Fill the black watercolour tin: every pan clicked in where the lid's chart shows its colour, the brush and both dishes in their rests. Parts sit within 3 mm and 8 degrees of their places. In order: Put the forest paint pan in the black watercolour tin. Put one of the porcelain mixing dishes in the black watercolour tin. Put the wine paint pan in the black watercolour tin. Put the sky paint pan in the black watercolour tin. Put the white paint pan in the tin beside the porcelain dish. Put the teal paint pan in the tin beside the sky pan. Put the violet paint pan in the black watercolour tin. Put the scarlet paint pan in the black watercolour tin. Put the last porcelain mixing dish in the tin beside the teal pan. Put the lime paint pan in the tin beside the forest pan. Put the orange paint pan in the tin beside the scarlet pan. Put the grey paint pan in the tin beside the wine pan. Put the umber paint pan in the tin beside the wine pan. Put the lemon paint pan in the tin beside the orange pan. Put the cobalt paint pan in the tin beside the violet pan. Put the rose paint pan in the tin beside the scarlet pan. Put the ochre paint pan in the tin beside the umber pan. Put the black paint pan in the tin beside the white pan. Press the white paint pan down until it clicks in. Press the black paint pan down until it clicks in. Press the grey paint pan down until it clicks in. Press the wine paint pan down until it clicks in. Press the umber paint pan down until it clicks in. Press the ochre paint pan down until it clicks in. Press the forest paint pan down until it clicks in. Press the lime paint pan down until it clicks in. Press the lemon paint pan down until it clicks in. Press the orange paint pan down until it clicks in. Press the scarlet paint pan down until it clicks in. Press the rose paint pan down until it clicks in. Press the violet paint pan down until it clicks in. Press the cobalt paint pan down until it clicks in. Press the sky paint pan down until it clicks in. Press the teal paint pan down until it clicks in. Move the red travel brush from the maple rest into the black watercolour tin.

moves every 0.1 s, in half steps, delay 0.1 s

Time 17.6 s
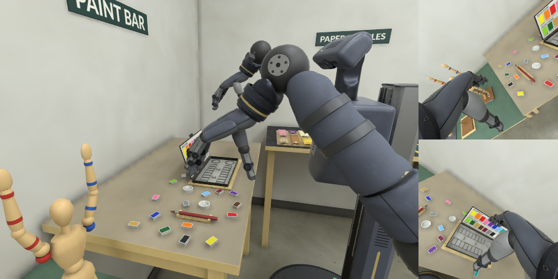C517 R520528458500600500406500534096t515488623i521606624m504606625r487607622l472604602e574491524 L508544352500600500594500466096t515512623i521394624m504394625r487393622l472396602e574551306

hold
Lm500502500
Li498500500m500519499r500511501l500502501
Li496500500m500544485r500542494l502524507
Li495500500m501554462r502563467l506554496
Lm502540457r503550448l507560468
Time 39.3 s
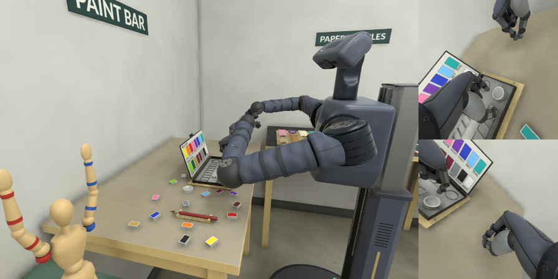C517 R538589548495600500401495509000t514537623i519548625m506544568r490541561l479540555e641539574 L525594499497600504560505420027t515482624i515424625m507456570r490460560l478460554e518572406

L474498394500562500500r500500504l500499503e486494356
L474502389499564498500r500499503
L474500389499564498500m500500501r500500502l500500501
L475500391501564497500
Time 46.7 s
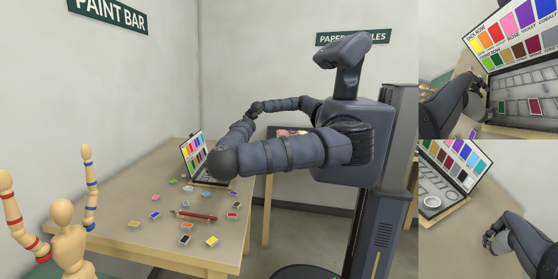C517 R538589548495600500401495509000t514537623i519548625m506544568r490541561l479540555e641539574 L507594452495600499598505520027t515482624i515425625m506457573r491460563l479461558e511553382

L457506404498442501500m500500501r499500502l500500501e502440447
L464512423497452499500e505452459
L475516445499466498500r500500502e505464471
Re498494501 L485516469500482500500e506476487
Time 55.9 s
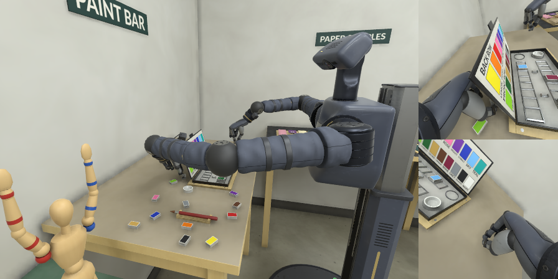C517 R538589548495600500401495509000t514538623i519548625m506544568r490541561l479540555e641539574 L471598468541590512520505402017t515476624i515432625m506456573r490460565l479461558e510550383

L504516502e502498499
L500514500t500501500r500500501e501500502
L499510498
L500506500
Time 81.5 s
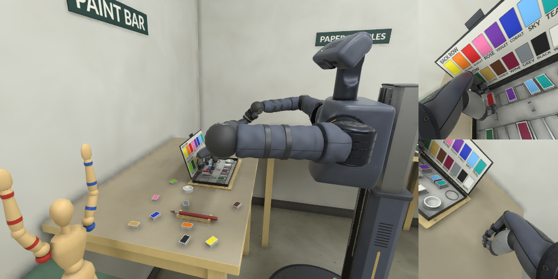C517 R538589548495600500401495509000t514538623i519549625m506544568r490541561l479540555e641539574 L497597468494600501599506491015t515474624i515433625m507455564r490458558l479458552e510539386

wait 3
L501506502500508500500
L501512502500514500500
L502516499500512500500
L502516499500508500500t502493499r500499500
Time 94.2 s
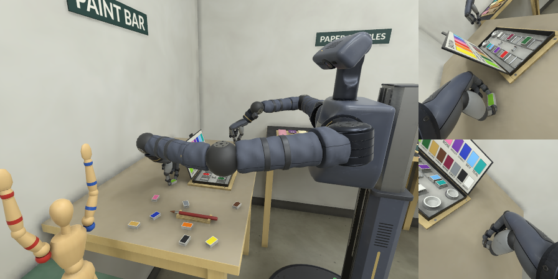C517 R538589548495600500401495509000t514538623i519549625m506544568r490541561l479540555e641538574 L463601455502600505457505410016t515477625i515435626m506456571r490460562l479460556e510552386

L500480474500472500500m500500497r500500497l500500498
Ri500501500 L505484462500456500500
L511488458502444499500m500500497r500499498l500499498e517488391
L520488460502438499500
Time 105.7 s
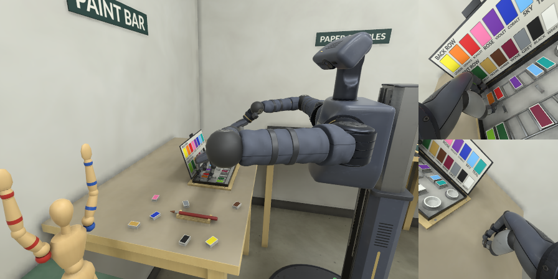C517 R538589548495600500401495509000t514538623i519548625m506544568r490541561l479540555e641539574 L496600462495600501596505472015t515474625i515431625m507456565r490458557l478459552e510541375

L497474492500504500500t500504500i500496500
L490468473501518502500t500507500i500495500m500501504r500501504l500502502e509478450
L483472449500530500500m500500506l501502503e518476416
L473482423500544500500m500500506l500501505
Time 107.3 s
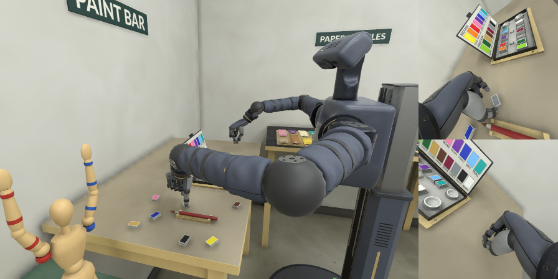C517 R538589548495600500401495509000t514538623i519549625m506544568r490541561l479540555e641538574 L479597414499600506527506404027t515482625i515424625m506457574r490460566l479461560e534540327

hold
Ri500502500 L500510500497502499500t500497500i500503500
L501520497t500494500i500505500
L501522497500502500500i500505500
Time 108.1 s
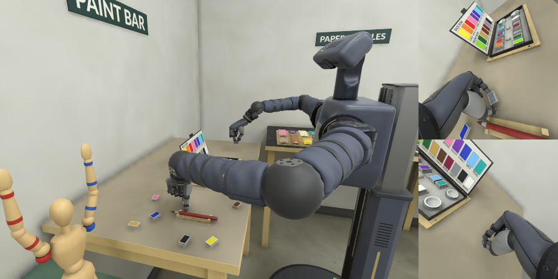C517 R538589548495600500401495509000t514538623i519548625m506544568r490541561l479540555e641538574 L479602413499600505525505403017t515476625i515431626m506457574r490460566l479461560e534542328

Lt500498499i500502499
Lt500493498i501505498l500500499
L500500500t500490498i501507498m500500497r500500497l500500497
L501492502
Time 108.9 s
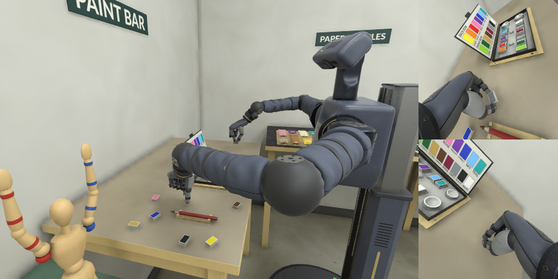C517 R538589548495600500401495509000t514538623i519548625m506544568r490541561l479540555e641538574 L481596417499600505530505405014t515474625i515433625m506456569r490460561l479460555e534540328

L549488583500464500500m500500497r500499497l500500498
L551496586500462500500e464498544
L554500591500458500500m500499498l500499499e453520560
L561500601500452500500e439524587
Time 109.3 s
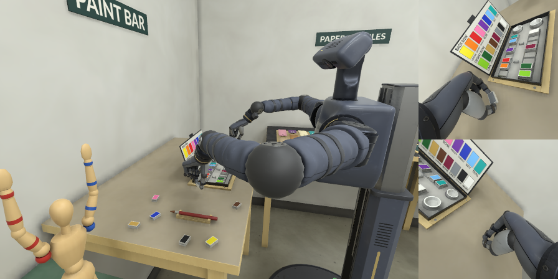C517 R538589548495600500401495509000t514538623i519548625m506544568r490541561l479540555e641538574 L492594435498600503554504416014t515474624i515433625m506456566r490459558l479460553e528536334

L564498611501448502500m500499499r500499499l500499499e431510620
L566498614501448502500
L566500614501448502500
L564502611500450500500
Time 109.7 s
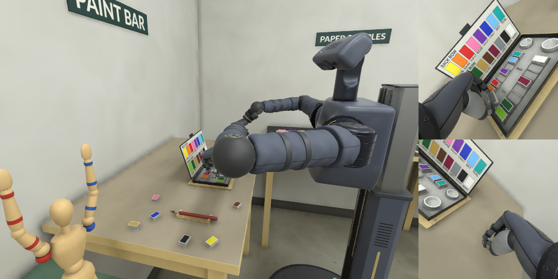C517 R538589548495600500401495509000t514538623i519548625m506544568r490541561l479540555e641539574 L506594459496600502582505443015t515474624i515433625m506455565r490458557l478459552e514539359

L559508595500456500500e488494667
L548512574500466500500e503490630
L532510551501476502500e509500591
L516510525500488500500
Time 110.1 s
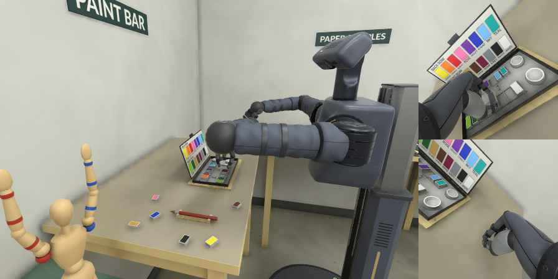C517 R538589548495600500401495509000t514538623i519548625m506544568r490541561l479540555e640538574 L518595479495600501595505469015t515474624i515433625m506455565r490458557l478459552e510539395

L504508507502496499500
hold
L499502498500500500500
L500500500
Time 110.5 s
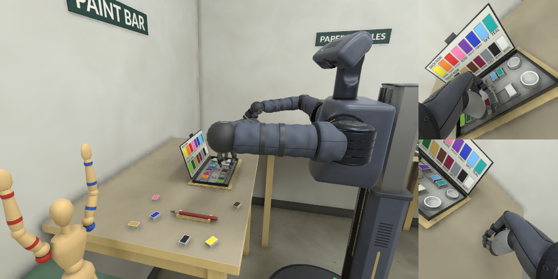C517 R538589548495600500401495509000t514538623i519548625m506544568r490541561l479540555e640538574 L519597481495600502596505473015t515474624i515433625m506455565r490458557l478459552e511540400

hold
hold
hold
L502508499
L503516501500502500500
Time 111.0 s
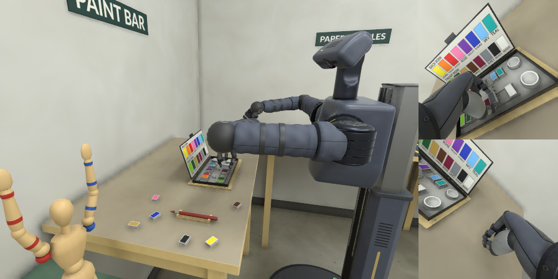C517 R538589548495600500401495509000t514538623i519548625m506544568r490541561l479540555e641538574 L519597481495600501596505473015t515474624i515433625m506455565r490458557l478459552e511540401

L503518501
L502516499
hold
hold
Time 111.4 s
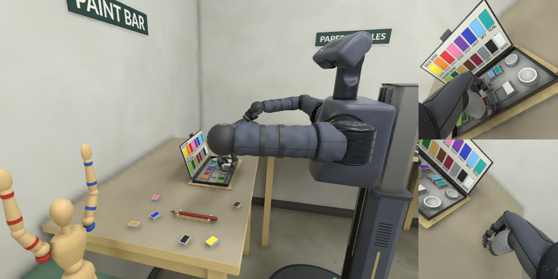C517 R538589548495600500401495509000t514538623i519548625m506544568r490541561l479540555e641538574 L519600481495600501596505472015t515474624i515433625m506455565r490458557l478459552e511543401

hold
Lt501494499i500505499
L500498500t500498500i500502500
Lt500501500i500499500
L500496500t500502500i500498500
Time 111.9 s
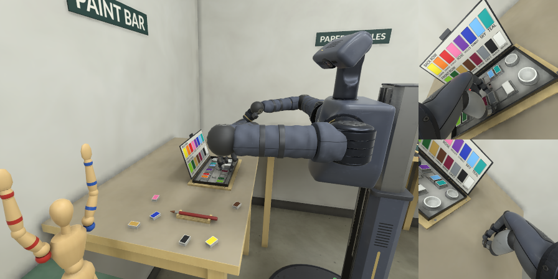C517 R538589548495600500401495509000t514538623i519549625m506544568r490541561l479540555e641538574 L520600481495600501596505472015t515474624i515433625m506455565r490458557l478459552e511543401

L501486497500498500500t500503500i500497500
L501476490498494501500t500504500i500496500
L503472470496484500500t500506500i500494500m500501504r500501504l501502502
L504474446493472500500m500501507l501502503e500474493
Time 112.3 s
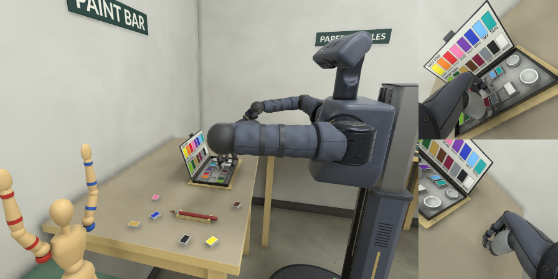C517 R538589548495600500401495509000t514538623i519549625m506544568r490541561l479540555e641538574 L520597480495600501596506474020t515477625i515429625m506455565r490458557l478459552e511541401

L505482417489458502500m500501507l500501502e501446490
L505492394484446501500m500500505r500500502l500500502e505418485
L504498382483438499500r500500502e511410484
L504500377482434497500l500500502e516412481
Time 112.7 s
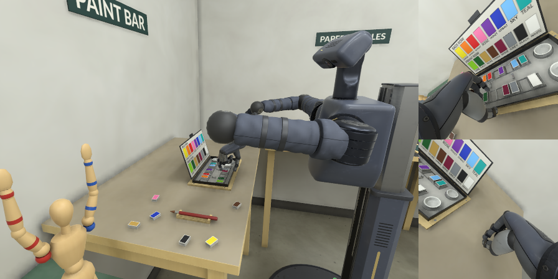C517 R538589548495600500401495509000t514538623i519549625m506544568r490541561l479540555e641538574 L521594463495600492600505504026t515482625i515425625m506457573r490459561l478461555e511530398

L503498376482434494500m500500501r500500502e520412471
L502500374483434492500r500500502l500500502e524414464
L503504376485436491500e519442451
L503508383486438490500r500500502l500500502e506482433
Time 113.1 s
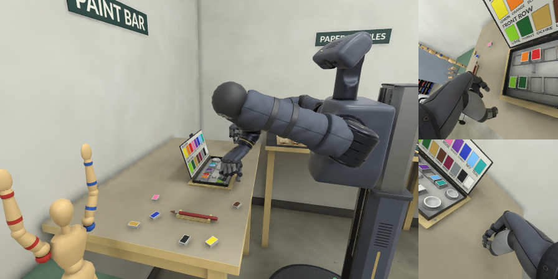C517 R538589548495600500401495509000t514538623i519549625m506544568r490541561l479540555e641538574 L522594435506598480586505550027t515482625i515425625m506457574r490459564l478461557e515511391

L501514403489450490500
L500518427493464493500r500501501l501500501
L502516458495478496500
L502512485
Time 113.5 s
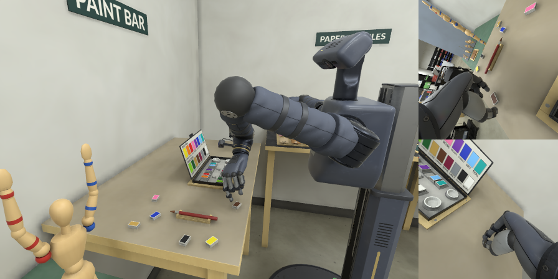C517 R538589548495600500401495509000t514538623i519549625m506544568r490541561l479540555e641538574 L523596414521595478562504578027t515482625i515425625m506457574r490459566l478461559e516511377

L501508497497498499500
hold
Ri500501500 L499500498
hold
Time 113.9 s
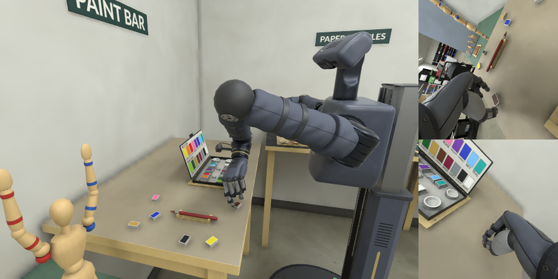C517 R538589548495600500401495509000t514538623i519549625m506544568r490541561l479540555e641538574 L523598412522595478559505581027t515482625i515425625m506457574r490460566l479461559e516512377

hold
hold
L498508501t500495500i500504500
L498518501i500505500
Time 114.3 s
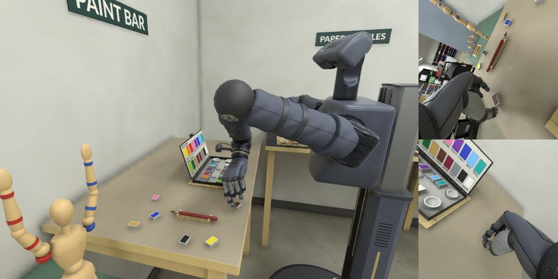C517 R538589548495600500401495509000t514538623i519548625m506544568r490541561l479540555e641538574 L523598412522595478559505581027t515482625i515425625m506457574r490460566l479461559e516512376

L500520500t500495500i500505500
L500514500t500495500i500505500
L500508500t500495500i500505500
Lt500495500i500505500
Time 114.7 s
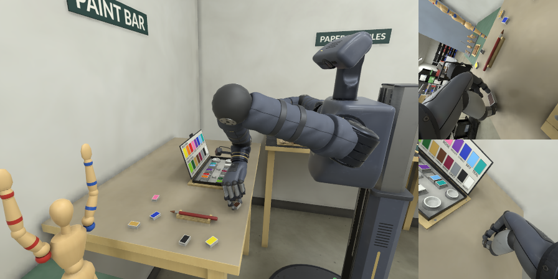C517 R538589548495600500401495509000t514538623i519548625m506544568r490541561l479540555e641538574 L523602412522595478559505581017t515476625i515431626m506457574r490460566l479461559e515514378

Lt500495500i500506500
Lt501496499i500504499
L502502499t501492498i501507498m500500497r500500498l500500498
L502496499r500500497
L501486502t501491498i501508498m500500497l500500497
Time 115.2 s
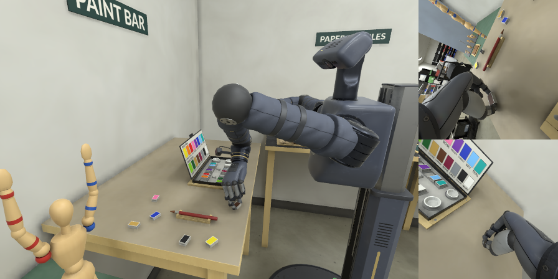C517 R538589548495600500401495509000t514538623i519548625m506544568r490541561l479540555e641538574 L523602412522595478559505581015t514475625i515434626m506456573r490460566l479461559e515514378

L497472511500506500500t501493499i501506499m500500497r500500497
L497462525500516500500t501494499i500505499m500500497r500500497l500500498
L494468555500532500500m500500497l500499498
Ri500502500 L493480584500548500500r499499499
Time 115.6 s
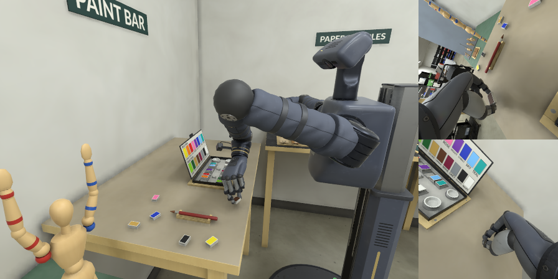C517 R538589548495600500401495509000t514538623i519548625m506544568r490541561l479540555e641538574 L523596414521595477564505577014t515474625i515433626m507456569r491460562l479461556e516511379

L492492604500560500500i501506499e507486583
L491498614500568500500e511490585
L490500617500570500500e511496575
L490500617502572499500e514500564
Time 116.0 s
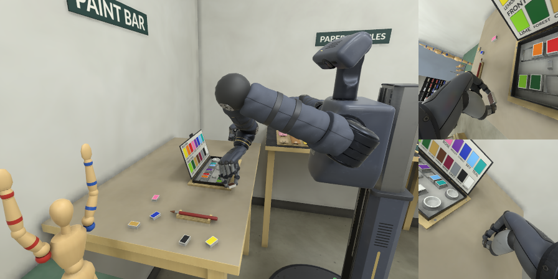C517 R538589548495600500401495509000t514538623i519548625m506544568r490541561l479540555e640538574 L520594436509595469590505543014t515474625i515433626m507456567r490459561l478460554e517508396

L490502612503570501500t500493498i501508498r500499499e512502554
L489506608503566501500t500492498m500500499l500500499e510504543
L491510588503554501500i501509498m500499498r500499498
L494512563503540501500t501491498r500499498l500500498
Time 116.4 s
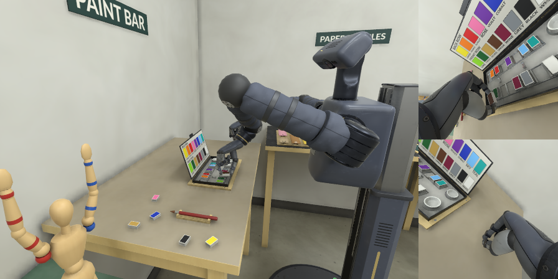C517 R538589548495600500401495509000t514538623i519548625m506544568r490541561l479540555e640538574 L517594461493595469600505492014t515474624i515434626m507456567r490459560l478459554e520509409

L496512535502524499500
L498510513m500500499l501499499e491520501
L499506503503502501500t501493499i501507498e487526494
Lt501495499i501506499m500500501l501500501e490518492
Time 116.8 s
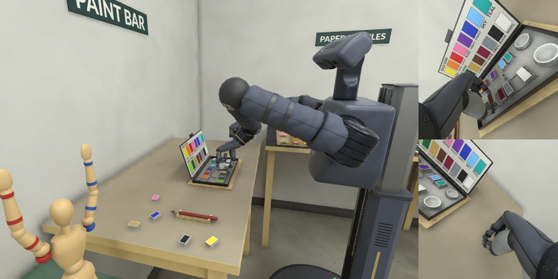C517 R538589548495600500401495509000t514538623i519548625m506544568r490541561l479540555e641538574 L516597470487595471596504472015t515474624i515434626m507455565r490458558l478459552e520512412

Lt500495499r500500501
Lt500494499m500501502r500501502l500501502
hold
L499500498
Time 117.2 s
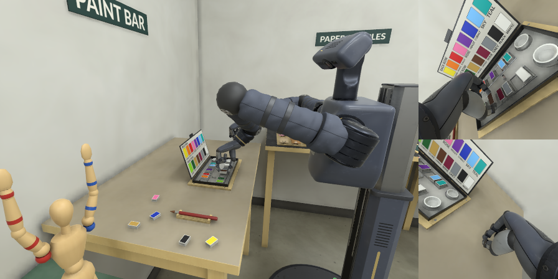C517 R538589548495600500401495509000t514538623i519548625m506544568r490541561l479540555e641538574 L516597470487595472596505472015t515475624i515433626m507456567r490458560l479460554e518514411

Rt500502499
hold
Ri500503500 L500504500
Ri500503500 L500512500500498500500
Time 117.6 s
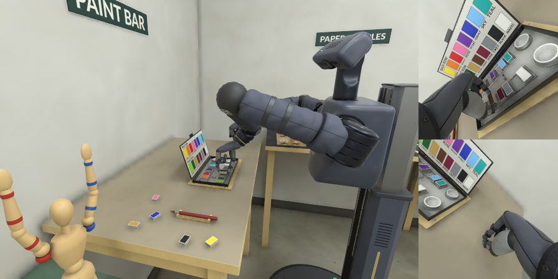C517 R538589548495600500401495509000t514537623i519548625m506544568r490541561l479540555e641538574 L516597470487595472596505472015t514475624i515433626m507457567r490459560l478460554e518514411

Rt501503499i500503500 L499518498
Ri500502500 L499518498
L500512500
hold
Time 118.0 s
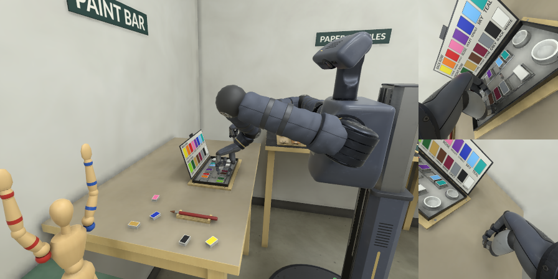C517 R538589548495600500401495509000t514537623i519548625m506544568r490541561l479540555e641538574 L516600470487595472596505473015t514475625i515434626m507457567r490459560l478460554e518516411

hold
hold
Lt500497499i500503499
L502500499t501500500i500500501
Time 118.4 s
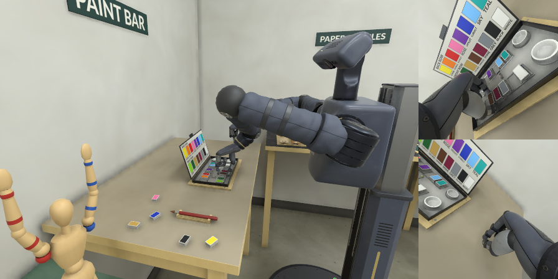C517 R538589548495600500401495509000t514537623i519548625m506544568r490541561l479540555e641538574 L516600470487595472596505473015t514475624i515434626m507457567r490459560l478460554e518517412

Lt500502500i500498500
L499498498t500503500i500498500
L500488496t500504500i500497499
L499476491500496500500t500507500i500492500m500500502r500500502l500500501
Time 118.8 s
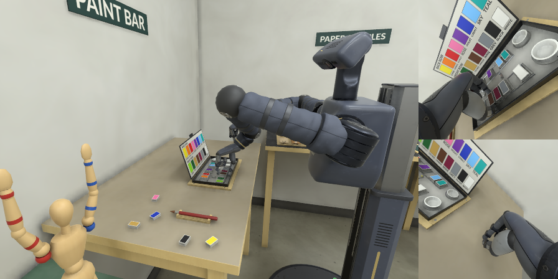C517 R538589548495600500401495509000t514537623i519548625m506544568r490541561l479540555e641538574 L516600470487595472596505473018t514477624i515431626m507456567r490459560l478460554e518517411

L494470468500490500500t500505500i500493500m500500504l500501502
L489470441502482499500t501503500m500500505r500500502l501501504
L485480411504474500500m500500504r500500502l501501503e491480428
L480492385504466500500m500500503r500500502e490486412
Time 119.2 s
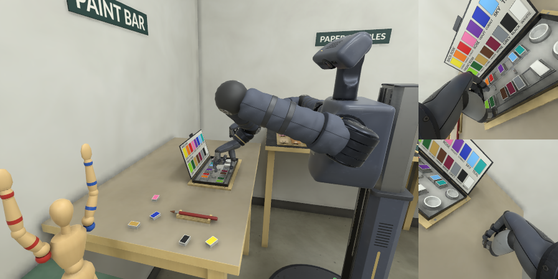C517 R538589548495600500401495509000t514537623i519548625m506544568r490541561l479540555e641538574 L515594461490595472598505483027t515482624i515424626m507457572r490459562l479461557e517513405

L480498373504462500500r500500502l500500502e491496402
L480500369504460500500r500500502e497498393
L480500369504460500500e505502386
L478500370503460501500r500501501e513508384
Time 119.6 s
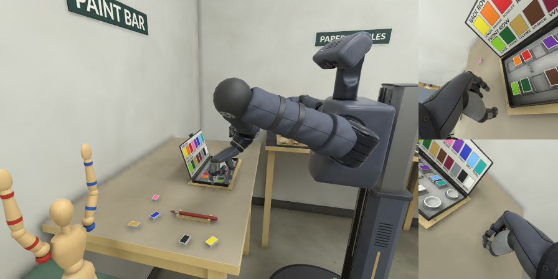C517 R538589548495600500401495509000t514537623i519548625m506544568r490541561l479540555e641538574 L511594433498597474599505512027t515483624i515424626m507457574r490459565l478461560e515511382

L478500370503460501500r500501501e523512382
L480500369503460501500e535512375
L480500369504462502500e548516376
L481500371502462503500
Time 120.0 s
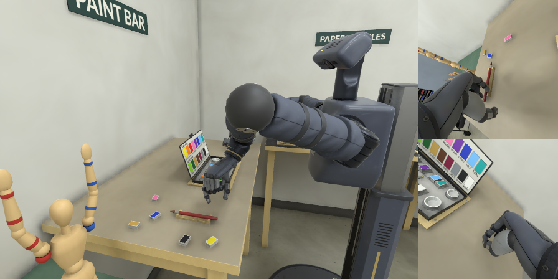C517 R538589548495600500401495509000t514537623i519548625m506544568r490541561l479540555e641538574 L506594404505598478591505541027t515483624i515424626m507457574r490460566l479461560e521513355

L480502373502462503500
L480506381502464503500e567562395
L484512402501470502500e559564416
L490516426501478502500e544554449
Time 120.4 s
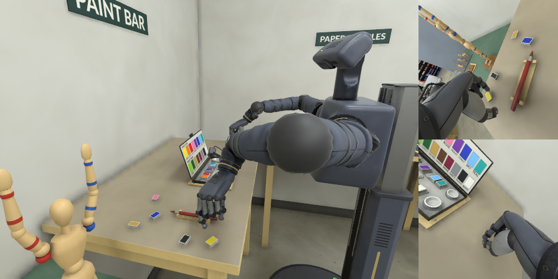C517 R538589548495600500401495509000t514537623i519548625m506544568r490541561l479540555e641538574 L503595377508598483576505565028t515483624i515424626m507457574r490460566l479461560e535523329

L494516459499488503500e524532474
L497512483498494501500
L498506497
hold
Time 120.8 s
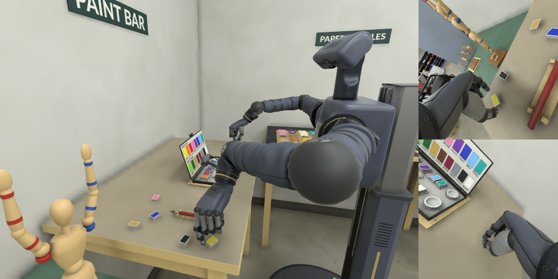C517 R538589548495600500401495509000t514537623i519548625m506544568r490541561l479540555e641538574 L502598369509598484570505571028t515483624i515424626m507457574r490460566l479461560e542531321

hold
L500500500
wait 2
L501508502t500495500i500507500
L501518502
